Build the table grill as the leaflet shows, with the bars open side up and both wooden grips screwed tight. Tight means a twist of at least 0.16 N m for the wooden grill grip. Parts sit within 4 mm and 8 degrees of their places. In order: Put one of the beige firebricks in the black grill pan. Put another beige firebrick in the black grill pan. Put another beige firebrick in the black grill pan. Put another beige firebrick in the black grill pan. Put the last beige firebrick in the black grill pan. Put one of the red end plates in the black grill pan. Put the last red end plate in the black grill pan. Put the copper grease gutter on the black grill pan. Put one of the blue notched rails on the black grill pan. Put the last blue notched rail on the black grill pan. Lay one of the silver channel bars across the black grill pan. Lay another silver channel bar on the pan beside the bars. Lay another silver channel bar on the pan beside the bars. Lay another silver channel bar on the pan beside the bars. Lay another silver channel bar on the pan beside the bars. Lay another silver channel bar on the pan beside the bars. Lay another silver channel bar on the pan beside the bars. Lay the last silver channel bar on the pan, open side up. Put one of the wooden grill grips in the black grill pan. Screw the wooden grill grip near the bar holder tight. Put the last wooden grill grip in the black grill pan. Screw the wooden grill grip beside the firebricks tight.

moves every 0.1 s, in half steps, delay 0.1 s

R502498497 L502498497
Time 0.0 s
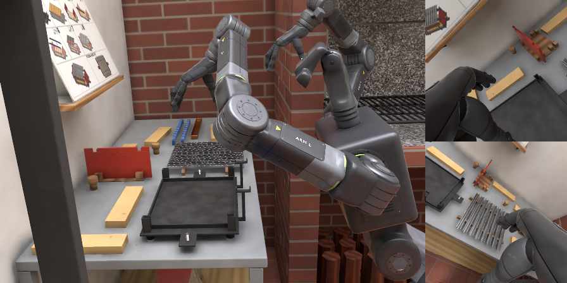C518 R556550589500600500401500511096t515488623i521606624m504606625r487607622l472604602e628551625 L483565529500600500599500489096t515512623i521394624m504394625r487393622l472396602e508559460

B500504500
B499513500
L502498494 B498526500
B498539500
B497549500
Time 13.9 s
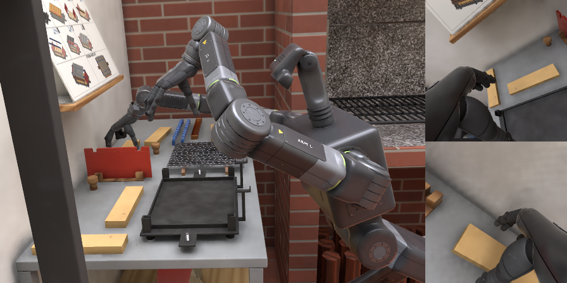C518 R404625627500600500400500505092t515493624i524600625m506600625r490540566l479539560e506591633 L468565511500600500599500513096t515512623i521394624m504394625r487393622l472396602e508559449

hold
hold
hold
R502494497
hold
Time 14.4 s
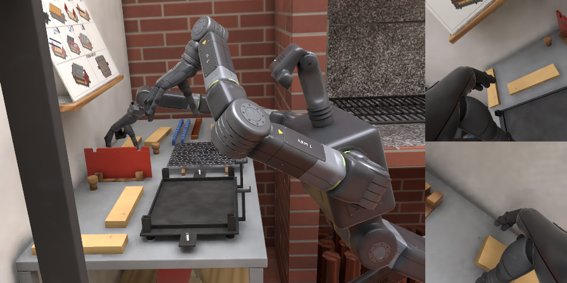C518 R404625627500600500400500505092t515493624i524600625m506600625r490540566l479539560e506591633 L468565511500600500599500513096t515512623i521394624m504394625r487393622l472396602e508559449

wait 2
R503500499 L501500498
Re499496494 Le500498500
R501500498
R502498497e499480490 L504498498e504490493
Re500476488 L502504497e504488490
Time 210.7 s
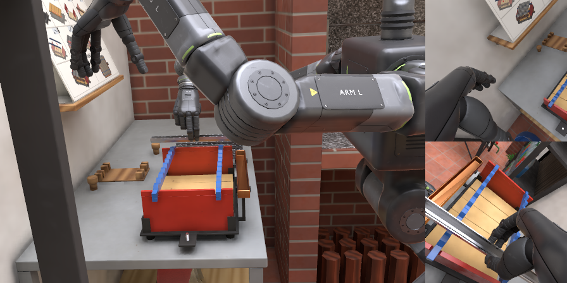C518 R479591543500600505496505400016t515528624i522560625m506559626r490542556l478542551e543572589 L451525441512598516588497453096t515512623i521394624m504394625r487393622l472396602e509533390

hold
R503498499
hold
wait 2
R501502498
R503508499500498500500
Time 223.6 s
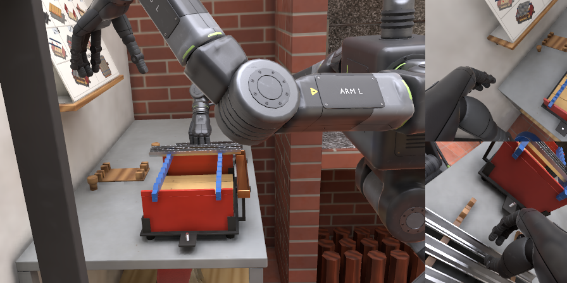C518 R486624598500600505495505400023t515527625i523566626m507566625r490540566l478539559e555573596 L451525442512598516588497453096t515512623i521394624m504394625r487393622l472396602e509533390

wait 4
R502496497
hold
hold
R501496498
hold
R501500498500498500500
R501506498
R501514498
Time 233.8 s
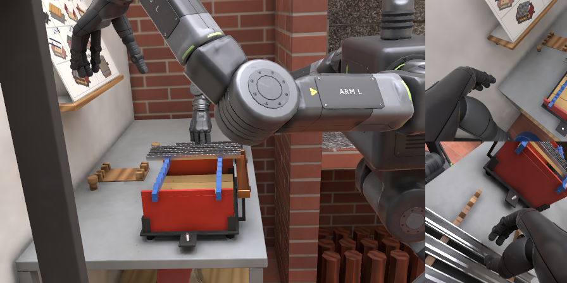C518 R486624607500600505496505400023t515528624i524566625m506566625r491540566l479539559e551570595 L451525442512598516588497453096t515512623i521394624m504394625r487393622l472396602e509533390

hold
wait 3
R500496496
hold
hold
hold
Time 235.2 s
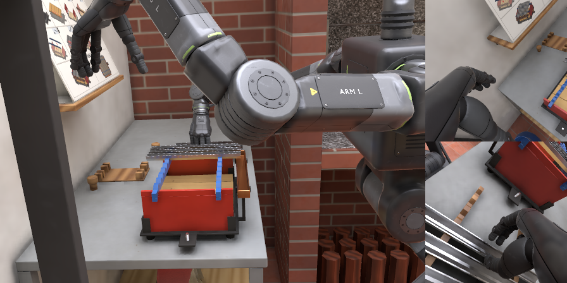C518 R485628606500600505495505400023t515527624i524566625m506566625r491540566l479539559e549571594 L451525442512598516588497453096t515512623i521394624m504394625r487393622l472396602e509533390

R504518498
hold
hold
hold
Rt500499501
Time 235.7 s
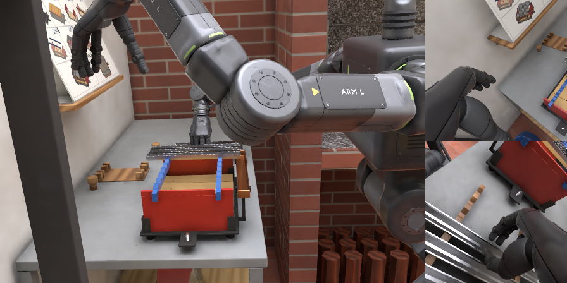C518 R486628607500600506495506400023t515528624i524566625m506566625r491540566l479539559e549571594 L451525441512598516588497453096t515512623i521394624m504394625r487393622l472396602e509533390

Rt500497501i500495500m500496500
hold
Ri500495500m500496500
Ri500495500m500496500
Ri500495500m500496500
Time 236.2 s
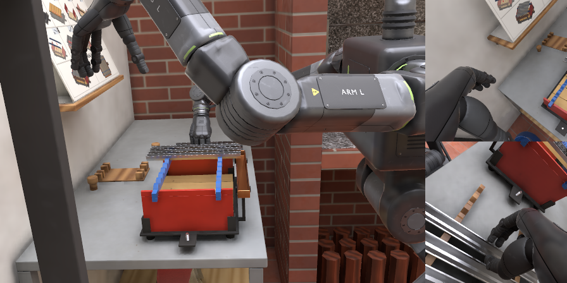C518 R485628606500600506495506400018t515527624i524560626m506561625r491540566l479539559e549571594 L451525441512598516588497453096t515512623i521394624m504394625r487393622l472396602e509533390

Ri500499500m500496501
Rm500498500
Rt500506499i499495498m500498498l500500499
Rr500500498
Rl500501498
Rr499501498
hold
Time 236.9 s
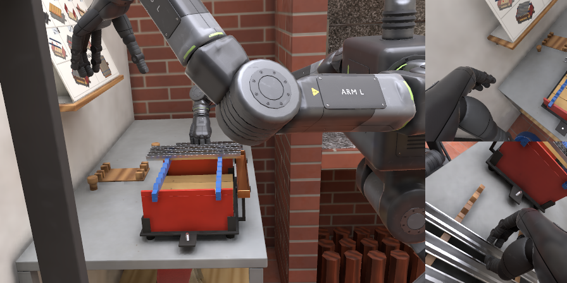C518 R485628606500600506495506400017t515527623i524559626m506560625r491540564l479539558e549571594 L451525441512598516588497453096t515512623i521394624m504394625r487393622l472396602e509533390

Rl500500499
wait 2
R504506498
R504496498
R504478490
R503454481e518488516
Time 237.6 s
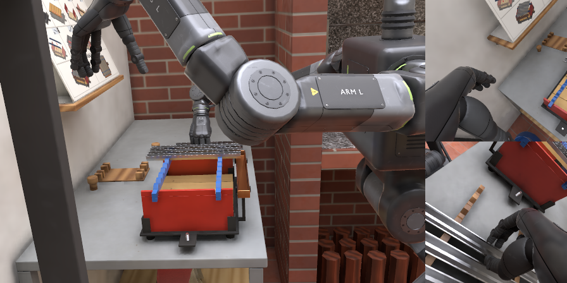C518 R485628606500600505495505400017t515527624i524559625m506559624r490541563l478540557e549571594 L451525442512598516588497453096t515512623i521394624m504394625r487393622l472396602e509533390

R502430459t500505499i499496499m500498500r500500499
R502414437t500504500i499497500m500497500
R499408412t500498501i500502501m500501501r500499503l501499503
R496408398t500501501i501498501m500498501
R494422404t500502501m500497501l500500502
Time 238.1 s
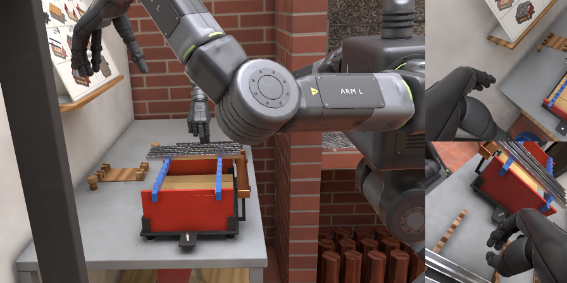C518 R485610592500600505496505400008t515533623i523554625m506557624r490540564l479539558e556569598 L451525442512598516588497453096t515512623i521394624m504394625r487393622l472396602e509533390

R496456446i500496500
R500484481t500504500m500495500
Rt500504500
Rt500504500
Rt500504500
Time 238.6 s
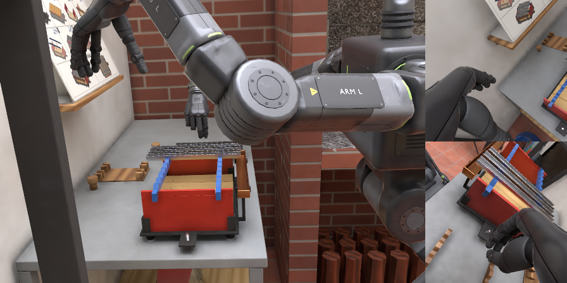C518 R484602583500600505496505400000t515538624i524551625m506550625r490540566l478539559e556568598 L451525442512598516588497453096t515512623i521394624m504394625r487393622l472396602e509533390

Rt500504500
R503498499t500498500i500506500m500507500
R504506509t500492500i501512501m500512500
R503518525t499488500i500515501m500514500
R503534547i500510500
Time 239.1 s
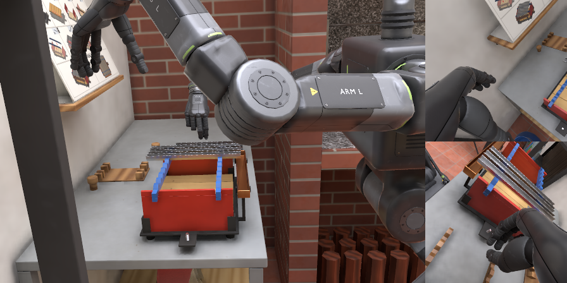C518 R485603584500600505496505400009t515535624i524559626m506559625r490540566l478539559e556569598 L451525442512598516588497453096t515512623i521394624m504394625r487393622l472396602e509533390

R505548563
R507558575t500498500
R507562575
R505558563502500501500
R504550545
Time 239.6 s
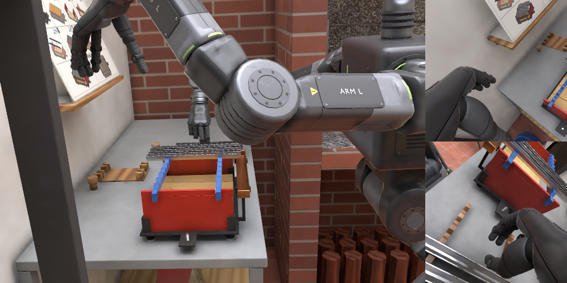C518 R486618603501600504495504400023t515528624i524566625m506566625r490540566l478539559e553569597 L451525442512598516588497453096t515512623i521394624m504394625r487393622l472396602e509533390

R503534525
R504520509
R502508501
hold
hold
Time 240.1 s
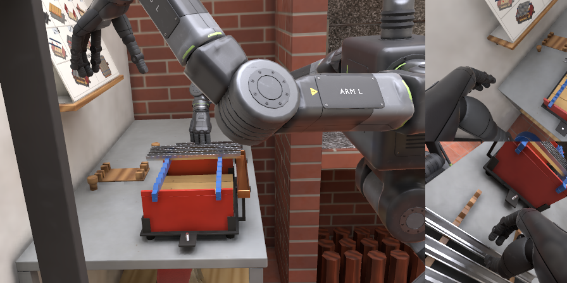C518 R486624606500600505495505400023t515528624i524566625m506566625r490540566l478539559e551570595 L451525442512598516588497453096t515512623i521394624m504394625r487393622l472396602e509533390

R502498497
R502502497
R503510499
R503520499
R501526498
R502524497
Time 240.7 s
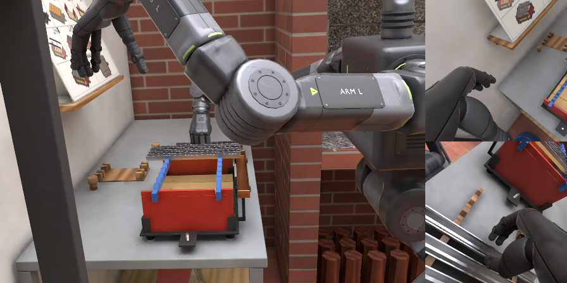C518 R486626606500600505495505400023t515528624i524566625m506566625r490540566l478539559e550570594 L451525442512598516588497453096t515512623i521394624m504394625r487393622l472396602e509533390

R502518497
hold
hold
hold
hold
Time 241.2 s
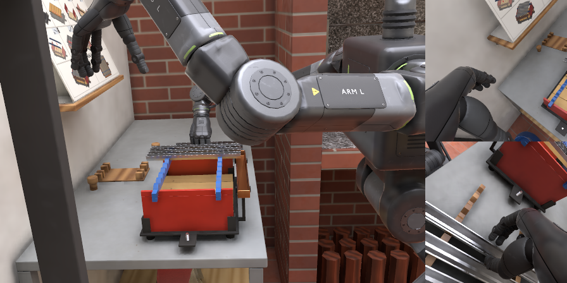C518 R485629606500600506495506400024t515527624i524566625m506566625r490540566l478539559e549571594 L451525441512598516588497453096t515512623i521394624m504394625r487393622l472396602e509533390

Rt500500501i500495500m500495500
Rt500499500
Ri500495500m500495500
Ri500495500m500495500
Ri500495500m500495500
Ri500498500m500499500
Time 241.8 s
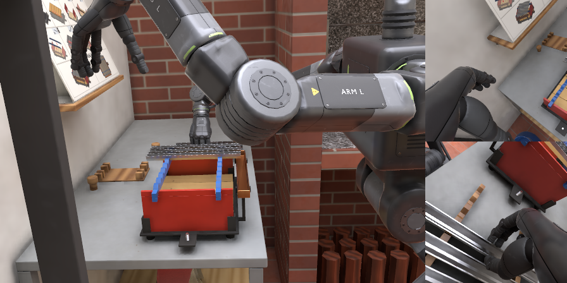C518 R485629606500600506495506400018t515526624i524560626m507560626r490540566l478539559e549571594 L451525441512598516588497453096t515512623i521394624m504394625r487393622l472396602e509533390

Rt500511498i499495498m499496498r500500499l501500499
R504512500t502523494i498490496m499491495r500500497l501500497
Rt503531489i497486494m499486493
Rr500500497l501500497
Rm499487493r500500497
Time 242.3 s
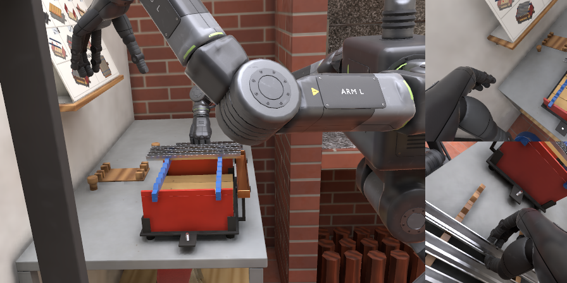C518 R485629606500600506495506400016t515528624i524558625m506559625r490540563l479539556e549571594 L451525441512598516588497453096t515512623i521394624m504394625r487393622l472396602e509533390

Rl501501498
Rr500500497l500500498
hold
Rr500501497l500500498
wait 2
R502502497r500501499l500501499
R502492497
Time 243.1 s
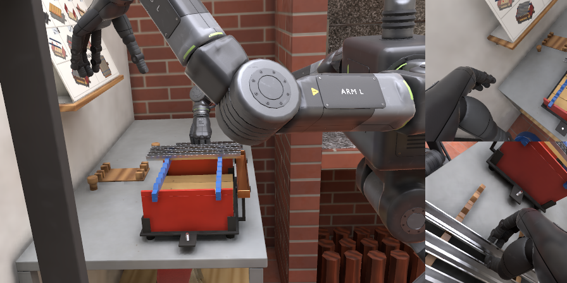C518 R486629606500600506495505400016t515528624i524559625m505559625r490541558l479540552e549571594 L451525441512598516588497453096t515512623i521394624m504394625r487393622l472396602e509533390

R502474489
R501450479r500501499l500501499
R502426459
R502412437
R500408415r499501499e524488518
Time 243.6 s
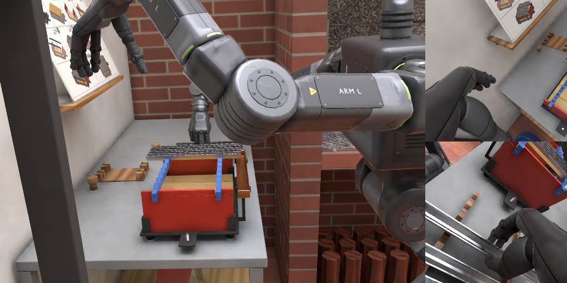C518 R485619601500600505495505400016t515528624i524559625m505559625r490542556l478542551e554570597 L451525442512598516588497453096t515512623i521394624m504394625r487393622l472396602e510533390

R496408401
R494410390
R490414385
R488418381
R487428378500500500500
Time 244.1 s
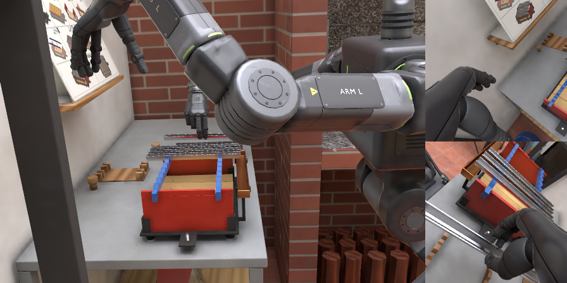C518 R484598576500600506495506400016t515528624i524559625m505559625r490543556l478542551e553569597 L451525442512598516588497453096t515512623i521394624m504394625r487393622l472396602e509533390

R488440372
R488454369
R488468365
R489478363
R489492363
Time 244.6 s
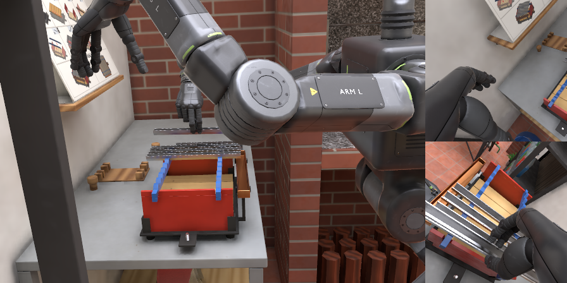C518 R480587547500600506495506400016t515528624i524559625m505559625r489543556l478542551e543570590 L451525442512598516588497453096t515512623i521394624m504394625r487393622l472396602e509533390

R491506371
R493520394
R497528422
R499526457
R501520479
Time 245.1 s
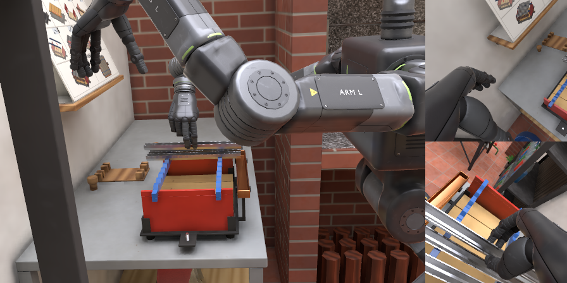C518 R478590518500600506496506400016t515528624i524559625m505559625r489543556l478542551e533575576 L451525441512598516588497453096t515512623i521394624m504394625r487393622l472396602e509533390

R502510494
hold
hold
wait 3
R503498502
hold
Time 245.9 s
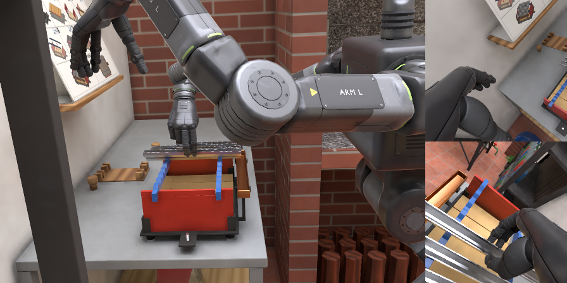C518 R478593516500600505495506400016t515528624i524559625m505559625r489543556l478542551e533576576 L451525441512598516588497453096t515512623i521394624m504394625r487393622l472396602e509533390

hold
hold
R502502501502500501500
R500506500
R500514500503500499500
R501518498t502530489i497485494m500487494
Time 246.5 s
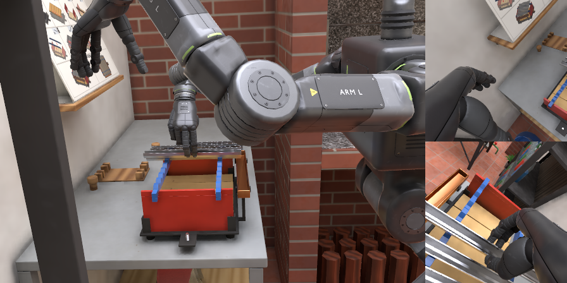C518 R478594517500600506495506400016t515528624i524559625m505559625r489543556l478542551e533576576 L451525441512598516588497453096t515512623i521394624m504394625r487393622l472396602e509533390

R501516498
R503510499
R503504499
hold
hold
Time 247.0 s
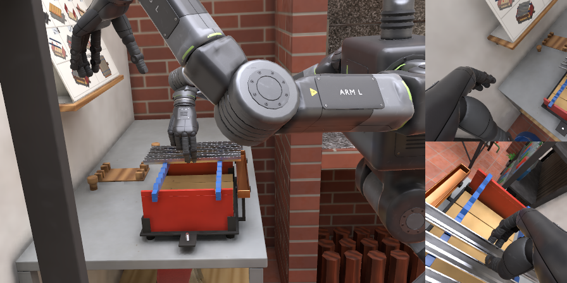C518 R478597517500600507495507400016t514528624i523559625m506559625r489543556l478542551e534578576 L451525441512598516588497453096t515512623i521394624m504394625r487393622l472396602e509533390

hold
Rt501515496i499492497m500493497
Rt499500500i500499500m500499500
R502496497t500499500i500501500m500501500
R502494497t500499500i500502500m500502500
R503488499t500499500i500502500
R504482505t500498500i500503500m500503500
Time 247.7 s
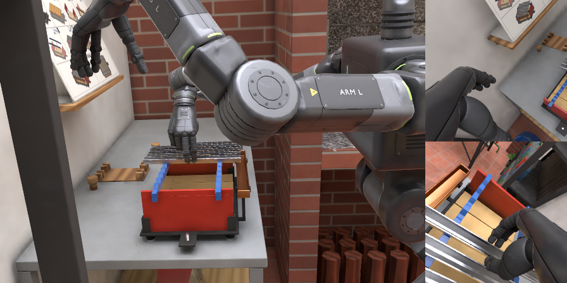C518 R478597516500600507495507400021t514525624i523561626m506561626r489543556l478542551e534578575 L451525441512598516588497453096t515512623i521394624m504394625r487393622l472396602e509533390

R505470522
R509460546499500502500t501500500i500504500m500504500r500500503l500499503
R513458577500500504500t501503500r500499504
R518466603500500507500i501502500r500498507l501498506e543474560
R519484623500500507500l501499503e555476566
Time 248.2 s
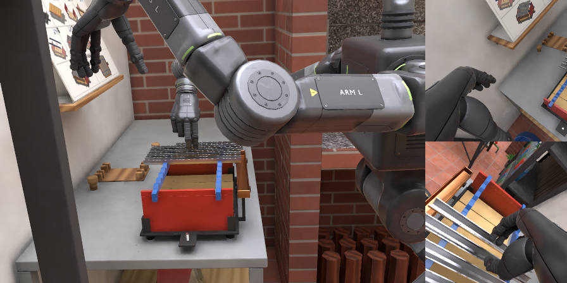C518 R479589527498600507495507400025t515526624i523566626m506566626r490542559l478541554e536574580 L451525441512598516588497453096t515512623i521394624m504394625r487393622l472396602e509533390

R517500634500500507500t500501500r500500503l500500503
R516516636500498507500t500501500r500500502l500500502
R515522637500498507500r500500502
R512528635500500507500
R507534635500500507500r500500502l501500501
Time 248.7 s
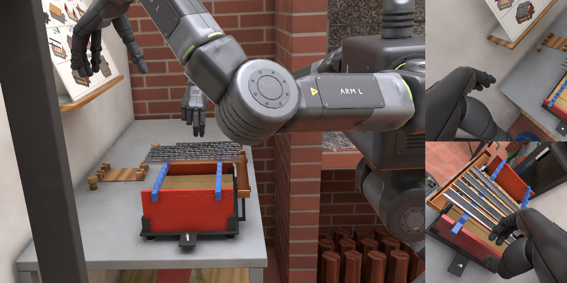C518 R483592564491599506495506400023t515527624i524566626m506566626r490541565l478540558e555570597 L451525442512598516588497453096t515512623i521394624m504394625r487393622l472396602e509533390

R502542631502500508500
R500548628502500508500
R499554625502500508500
R502560620502500508500
R511568611502500508500
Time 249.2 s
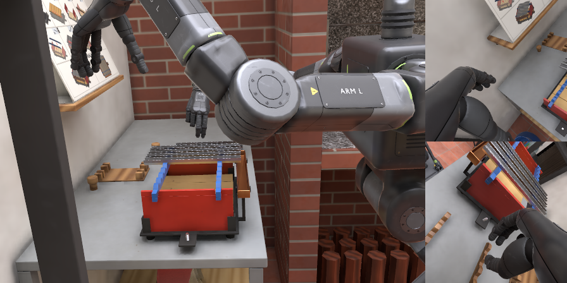C518 R482604594485599506495505400023t515528624i524566626m506566626r490541566l479540559e560568600 L451525442512598516588497453096t515512623i521394624m504394625r487393622l472396602e509533390

R519572597502498508500
R523572576
R521564556502500504500
R514548530
R508530514
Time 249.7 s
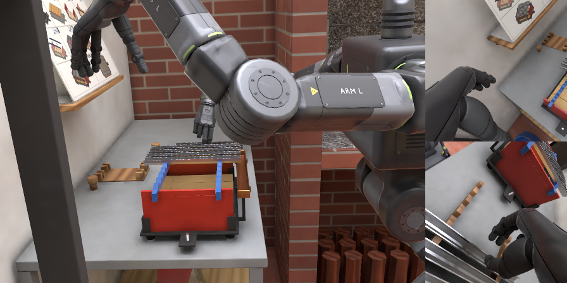C518 R486622615480598506495505400023t515528624i524566626m506566626r490541566l479540559e560570599 L451525442512598516588497453096t515512623i521394624m504394625r487393622l472396602e509533390

R503512502
hold
hold
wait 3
R500496496
hold
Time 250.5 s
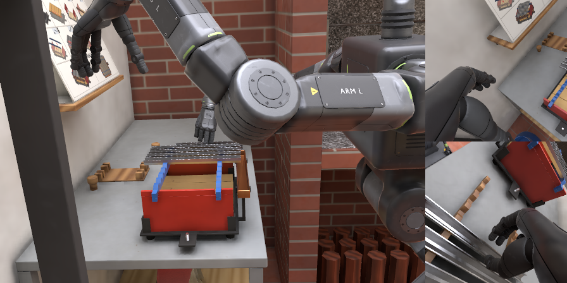C518 R486624615480598506495506400023t515528624i524566626m506566626r490541566l479540559e559571599 L451525442512598516588497453096t515512623i521394624m504394625r487393622l472396602e509533390

hold
R502496497
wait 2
R503502499499500502500
R504510498
R502520497
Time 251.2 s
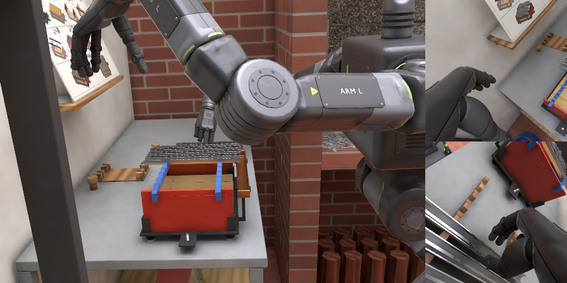C518 R486625615479598506495505400023t515528624i524566626m506566626r490541566l479540559e559571599 L451525442512598516588497453096t515512623i521394624m504394625r487393622l472396602e509533390

R502524497
R501522498
R504518498
R502516497
Rt502499501
